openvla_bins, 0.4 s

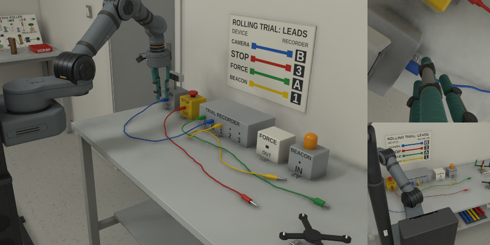R -98 -119 1726, 5 91 42, 38 37 -85, 32. Base. Camera 604, 0 -93 -37

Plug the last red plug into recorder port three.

126 131 70 170 187 119 64 128 128 128
